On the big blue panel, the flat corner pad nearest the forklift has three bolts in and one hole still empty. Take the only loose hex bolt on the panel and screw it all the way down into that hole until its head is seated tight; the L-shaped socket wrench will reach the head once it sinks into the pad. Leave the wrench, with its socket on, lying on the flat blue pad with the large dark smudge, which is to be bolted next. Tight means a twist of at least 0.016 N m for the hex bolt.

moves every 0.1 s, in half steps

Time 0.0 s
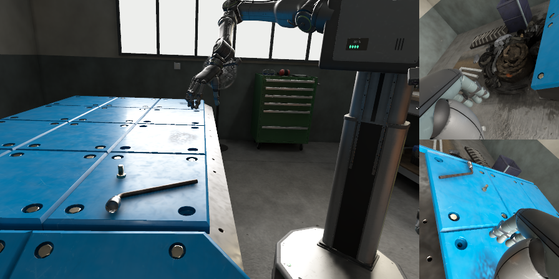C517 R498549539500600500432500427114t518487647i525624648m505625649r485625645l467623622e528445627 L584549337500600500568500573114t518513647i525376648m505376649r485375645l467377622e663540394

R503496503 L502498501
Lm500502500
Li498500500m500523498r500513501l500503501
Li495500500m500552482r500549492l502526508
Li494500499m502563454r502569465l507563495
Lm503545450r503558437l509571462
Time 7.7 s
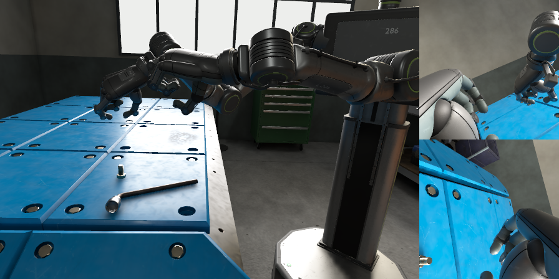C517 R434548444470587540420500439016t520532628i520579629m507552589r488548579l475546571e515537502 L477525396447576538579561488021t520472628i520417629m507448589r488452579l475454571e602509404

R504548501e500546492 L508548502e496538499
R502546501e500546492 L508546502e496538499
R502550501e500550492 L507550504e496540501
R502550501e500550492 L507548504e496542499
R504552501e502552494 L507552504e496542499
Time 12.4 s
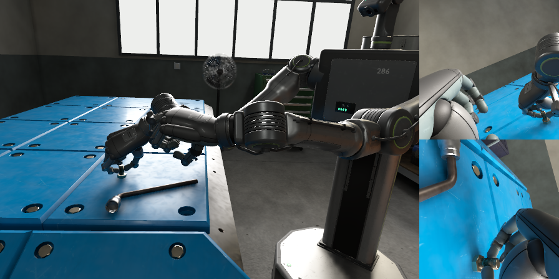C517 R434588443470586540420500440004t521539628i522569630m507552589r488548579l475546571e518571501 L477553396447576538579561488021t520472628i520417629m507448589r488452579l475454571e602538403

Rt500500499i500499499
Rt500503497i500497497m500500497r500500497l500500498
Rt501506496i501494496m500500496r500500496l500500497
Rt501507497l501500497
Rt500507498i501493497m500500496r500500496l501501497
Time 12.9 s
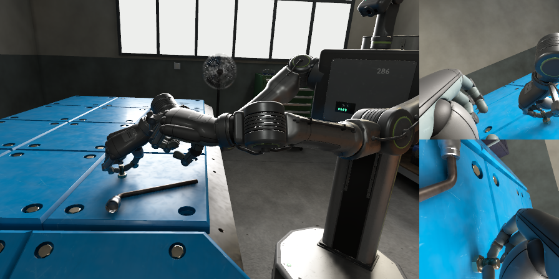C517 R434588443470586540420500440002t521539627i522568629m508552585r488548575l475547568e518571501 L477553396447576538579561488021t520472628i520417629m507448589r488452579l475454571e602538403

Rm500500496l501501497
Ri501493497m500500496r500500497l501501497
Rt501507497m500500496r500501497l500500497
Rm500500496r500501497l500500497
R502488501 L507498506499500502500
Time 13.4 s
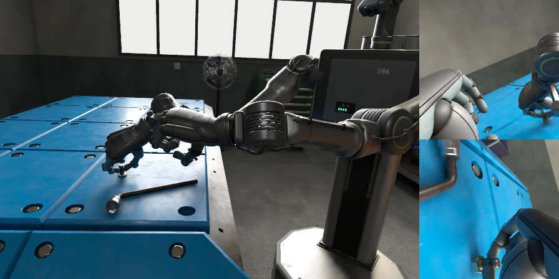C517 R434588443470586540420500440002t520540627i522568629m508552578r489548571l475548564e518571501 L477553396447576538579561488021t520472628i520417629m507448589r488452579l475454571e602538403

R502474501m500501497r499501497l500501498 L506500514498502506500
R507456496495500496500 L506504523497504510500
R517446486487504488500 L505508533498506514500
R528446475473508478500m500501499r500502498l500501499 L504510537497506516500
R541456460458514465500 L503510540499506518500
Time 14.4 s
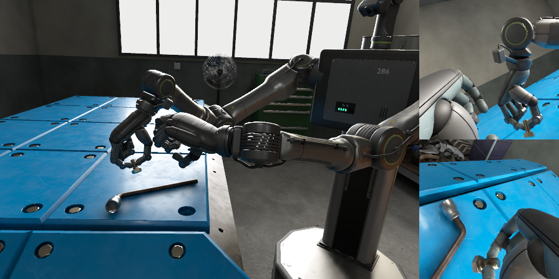C517 R449579429514599501413512453003t520540627i522568629m508554575r488551567l474549561e510560503 L476556406438568538567572482021t520472628i520417629m507448589r488452579l475454571e603548409

R564510460455530439500 L505496504
R562512466460530436500
R561510468463530435500
R558506471467530434500
R555500474470530433500
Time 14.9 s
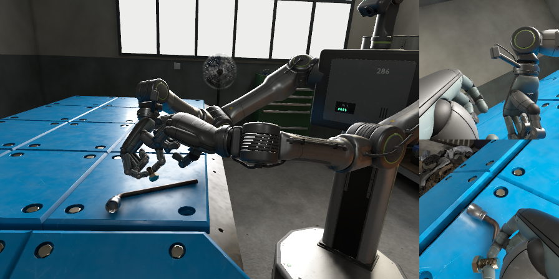C517 R465580419555576464417544465003t520540627i522568629m508554575r488551567l474549561e509562508 L475556406438568539567572482021t520472628i520417629m507448589r488452579l475454571e603548408

R550494479473530430500
R547486482475528428500
R544478486478528427500
R540472491481526428500
R535468495484524427500
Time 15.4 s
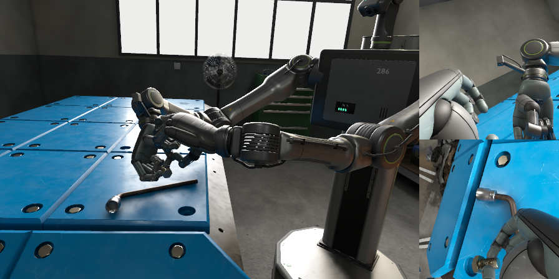C517 R475575414574533441442576470003t520540627i522568629m508554575r488551567l474549561e508564513 L475556406438568539567572482021t520472628i520417629m507448589r488452579l475454571e603548408

R527462500486522425500
R522456502487520423500
R517454507489520422500
R514454510493516425500
R509456511493512429500
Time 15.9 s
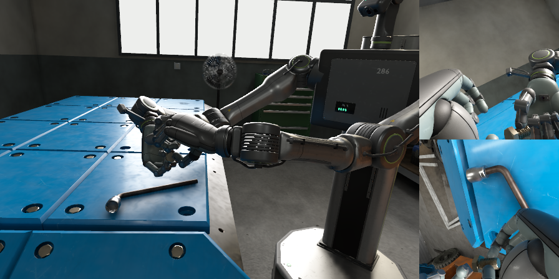C517 R479564414569486429487594469003t520540627i522568629m508554575r488551567l474549561e508566518 L475556406438568539567572482021t520472628i520417629m507448589r488452579l475454571e603548408

R507462512495510440500
R504470509496506455500
R504480507498504470500
hold
hold
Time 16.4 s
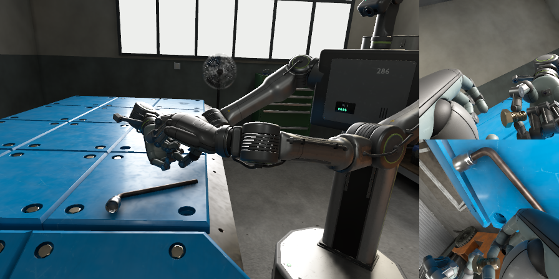C517 R478558416560467427512594467003t520540627i522568629m508554575r488551567l474549561e508567521 L475556406438568539567572482021t520472628i520417629m507448589r488452579l475454571e603548408

R504496501498500499500
hold
hold
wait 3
L510494503
L512494503
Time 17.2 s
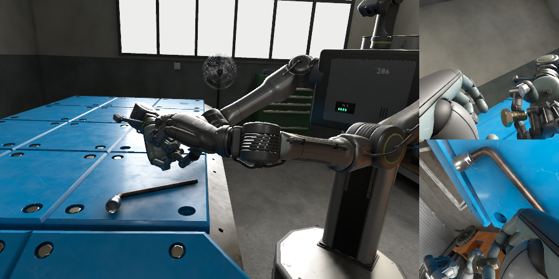C517 R479558416560466427512594467003t520540627i522568629m508554575r488551567l474549561e508567521 L476556406438568539567572482021t520472628i520417629m507448589r488452579l475454571e603548408

L512494503
hold
hold
hold
L502500513498502499500
L500504523496502499500
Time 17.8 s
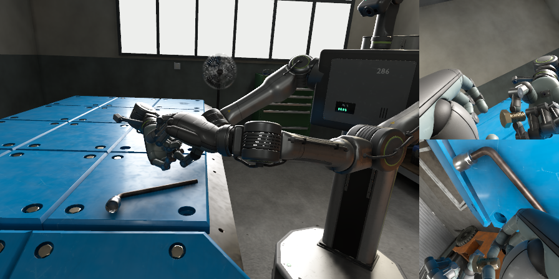C517 R479558416560466427512594467003t520540627i522568629m508554575r488551567l474549561e508567521 L476556407438568539567572481021t520472628i520417629m507448589r488452579l475454571e603549409

L497508532494502498500
L497508532496502499500
L500508529
L502504523
hold
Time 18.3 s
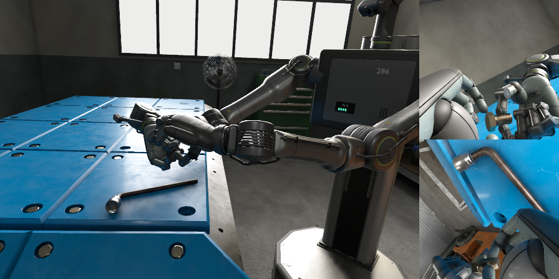C517 R478558416560466427512594467003t520540627i522568629m508554575r488551567l474549561e508567521 L475558413439570538568571479021t520472628i520417629m507448589r488452579l475454571e602550412

Rt502507498 L504498507
hold
hold
Lt501496500i500503501
Lt501495500i500505501
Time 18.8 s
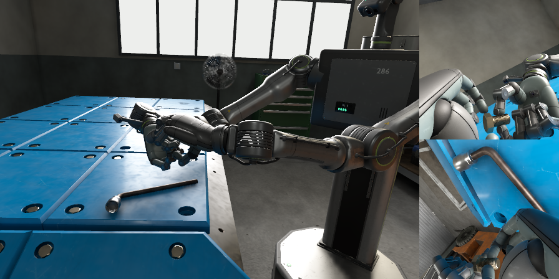C517 R479558416560466427512594467003t521540628i522568629m508554575r488551567l474549561e508567521 L475558413439570538568571479019t520470628i520418630m507448589r488452579l475454571e602551413

hold
Li501506500
Lt500499500i501506500
Lt500498500i501506500
Lt500497500i500506500
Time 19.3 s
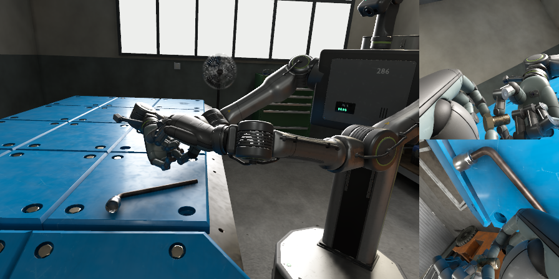C517 R479558416560466427512594467003t521540628i522568629m508554575r488551567l474549561e508567521 L475558413439570538568571479011t520466628i521426631m507449589r488452579l475454571e602551413

Lt500500499i500502499
Lt500499498i500504497m500500499r500500499l500500499
Lt500495497i501506496m500500496r500500496l500500497
Lt501493497i502508496l501500497
Li501507497m500500496r500500496l501499497
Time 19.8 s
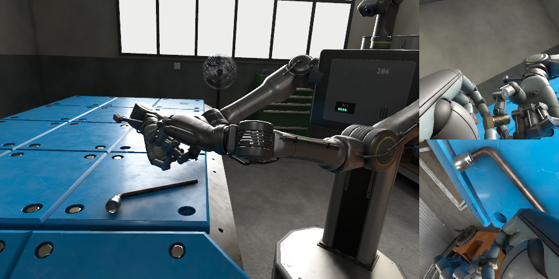C517 R479558416560466427512594467003t521540628i522568630m508554575r488551567l474549561e508567521 L475558413439570538568571479009t521464627i522428630m507449585r488452575l475453568e602551413

Lt500493498i501508497m500500496r500500497l501499497
Lm500500496r500500497l501499497
Lt500494498m500500496r500500497l500499497
Lm500500496r500499497l500500497
Lm500500496r500499497l500500497
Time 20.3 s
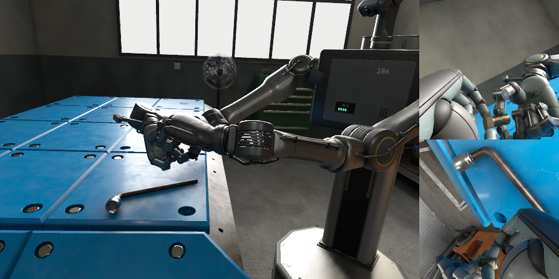C517 R479558416560466427512594467003t521540628i522568630m508554575r488551567l474549561e508567521 L475558413439570538568571479008t520464628i521428630m507448578r489452570l475452563e602551413

hold
Lm500499498r499499497l500499498
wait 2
Rt500503499i501496498 Lm500499499r500498499l500499499
Rt500499500i500499500
Ri500501500
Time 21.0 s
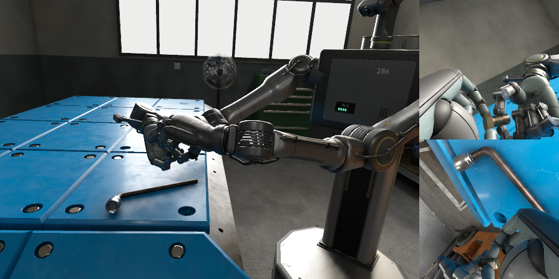C517 R479558416560466427512594467003t521539628i522568630m508554575r488551567l474549561e508567521 L475558413439570538568571479009t520464628i521428630m507447575r488450567l474451561e602551413

hold
Rt500499500i500501500
Ri500501500
Rt500495500i499505500m500500501r500500501
Rt500492501i499511499m500499506r500497503l501498503
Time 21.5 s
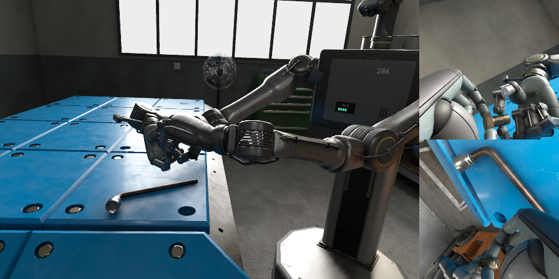C517 R479558416560466427512594467008t521537628i521571630m508554575r488551567l474549561e508567521 L475558413439570538568571479009t520464628i521428630m507447575r488449567l474450560e602551413

Rt499491501i498512499m500498509r500498507l501498507
Rt499495500i499507500m500498509r500499505l501498506
Rt499499499m500500507r500500503l500499502
Rr500500502l500500502
Rr500500502l501499503
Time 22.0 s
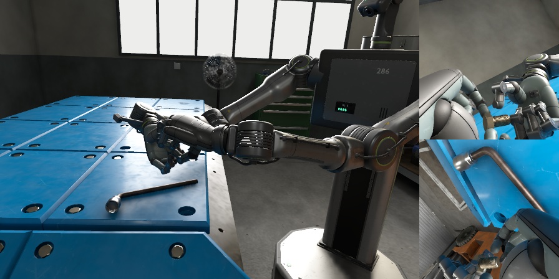C517 R479558416560466427512594467020t520529628i520582630m508552587r488549573l474547567e508567521 L475559413439570538568571479009t520464628i521428630m507447575r488449567l474450560e602551413

Rm500500501r500500502l501500504
R497504510501498504500r500500502 L508496494496502501500
R488512526501494511500r500500502 L512498481489504501500
R482518532502486528500r500500502 L516504473476508503500
R482518520505476547500 L520518475463514506500
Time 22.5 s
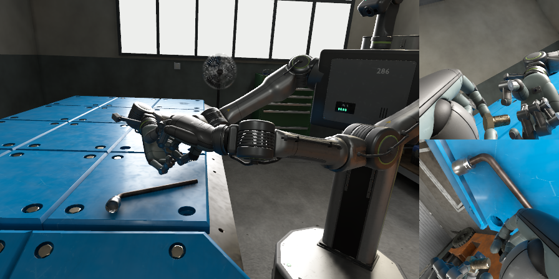C517 R477560419564470429507594467020t520529628i520582630m508552588r488549577l475547571e506565521 L475559410439571535567570474009t520464628i521428630m507447575r488449567l474450560e602549411

R485516502506468564500r500499502 L524528482452520509500
R488512490507462575500 L526534483443522509500
R491512489508460579500 L528538481439522509500
R493512490510460580500 L528538483439524509500
R495512490510460580500 L528538483439524509500
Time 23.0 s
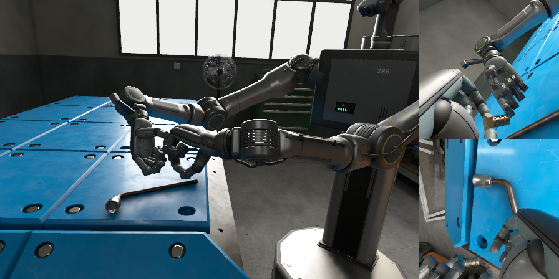C517 R474566419585513449467589468020t520529628i520582630m508552588r489548579l475547571e503552510 L480567405438577514556556438009t520464628i521428630m507447575r488449567l474450560e603548409

R495514488508460581500 L528536483440524507500
R498512487508460581500 L528538483440524507500
R500514487508460581500 L528540483440524507500
R502514486508460581500 L525540484441522510500
R503516488508460581500 L525538484445520509500
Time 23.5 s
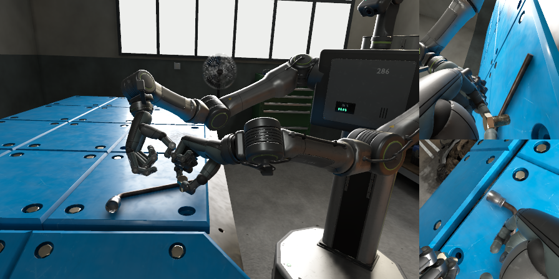C517 R472572418573564476433560457020t520529628i520582630m508552588r489548579l475547571e506551502 L484576400433574491539524411009t520464628i521428630m507447575r488449567l474450560e604553410

R505518489506460579500 L522538488452518507500
R505518489506460579500 L518534489461516505500
R507520490507462577500 L514526494472510502500
R507522490507462577500 L509514496485506502500
R509520492507466569500
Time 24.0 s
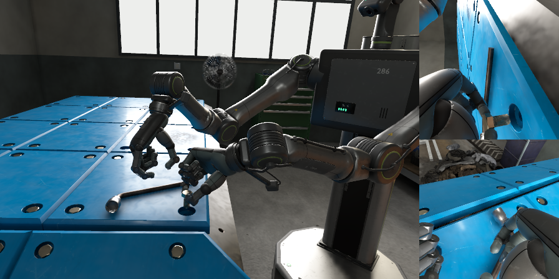C517 R470578416528596495425519437020t520529628i520582630m508552588r489548579l475547571e514564498 L487583397429567478529500404009t520464628i521428630m507447575r488449567l474450560e606559413

R507518496506470558500
R505512497505480541500
hold
R502500499502496509500
hold
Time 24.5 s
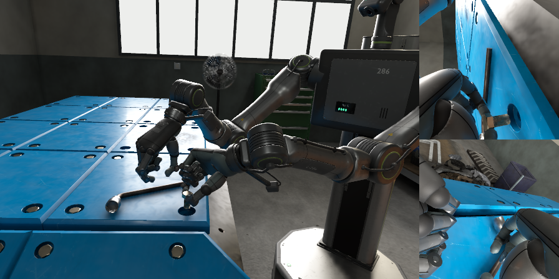C517 R470581416500600500432501427020t520529628i520582630m508552588r489548579l475547571e521573498 L487583397429567478529500404009t520464628i521428630m507447575r488449567l474450560e606559412

hold
hold
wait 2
L502496501
hold
hold
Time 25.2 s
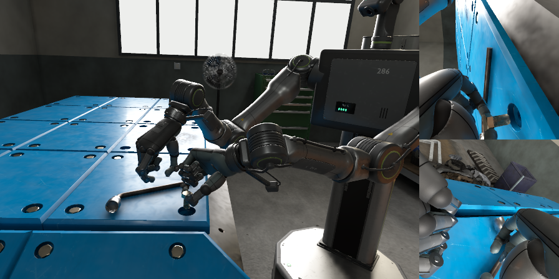C517 R470581416500600501432501427020t520529628i520582630m508552588r489548579l475547571e521573498 L487583397429567478529500404009t520464628i521428630m507447575r488449567l474450560e606559412

hold
L504498501
L504502501501500498500
L502506501501500496500
L501508502500500494500
L501510502
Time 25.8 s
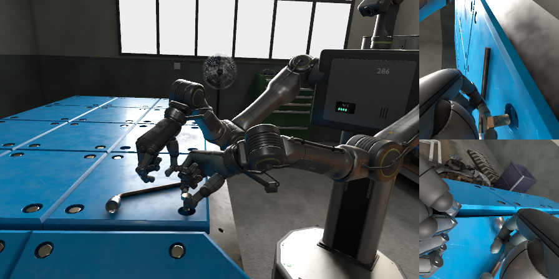C517 R470581416500600501432501427020t520529628i520582630m508552588r489548579l475547571e521573498 L487584397430568479529500404009t520464628i521428630m507447575r488449567l474450560e605557412

L503510503
R504498501 L504510501
L504510501
L504510501
L504510501
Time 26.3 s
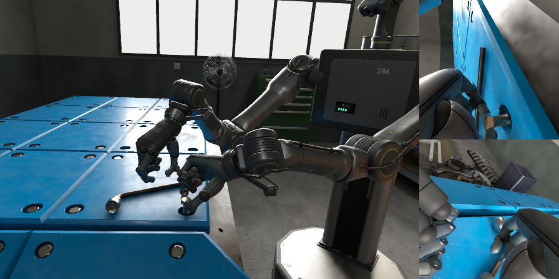C517 R470581416500600501432501427020t520529628i520582630m508552588r489548579l475547571e522573498 L486587397431569478529499404009t520464628i521428630m507447575r488449567l474450560e605557413

L504508501
L506506502
L506504502
L504506501
L504508501
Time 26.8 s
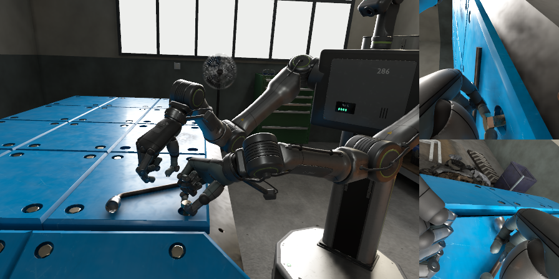C517 R470581416500600501432501427020t520529628i520582630m508552588r489548579l475547571e522573498 L487590397431569478529499404009t520464628i521428630m507447575r488449567l474450560e605558413

L504508501
L504506501
hold
hold
hold
Li501507497
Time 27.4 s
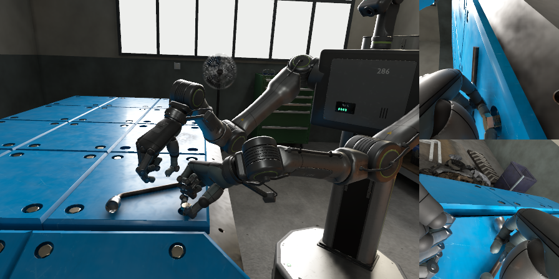C517 R470581416500600501432501427020t520529628i520582630m508552588r489548579l475547571e522573498 L486591397431569478529499404009t520464628i521428630m507447575r488449567l474450560e605558413

Lt500498499i500503499
Lt500501500i500499500
hold
Lt500501500
Lt500501500i500500499
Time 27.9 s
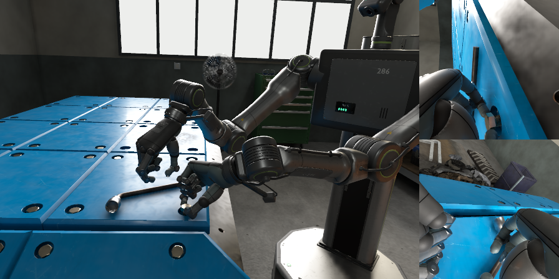C517 R470581416500600501432501427020t520529628i520582630m508552588r489548579l475547571e522573498 L486591397431569478529499404012t520466628i521426630m507447575r488449567l474450560e605558413

Lt500503500i500498500
Lt499506500i499493499m500501503r500501502l500501502
Li499491499m500501507r500501504l500502504
Lt500502500i499495500m500502509r500501504
Lt500499500m500501508r500502507l501502506
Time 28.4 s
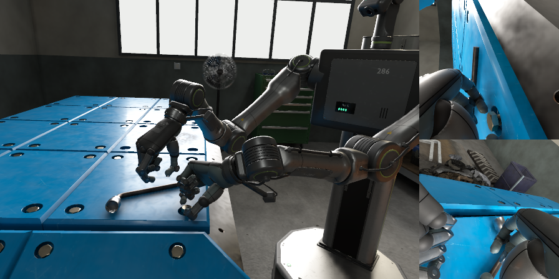C517 R470581416500600501432501427020t520529628i520582630m508552588r489548579l475547571e522573498 L486591397431569478529499404020t520471628i520418630m507449583r488451571l474452564e605558413

Lm500500506l501500504
L506496502r500500504l501500504
L507474498r500500502
L510446495m500500501r500500503l501501503
L527416479504496499500l500500502
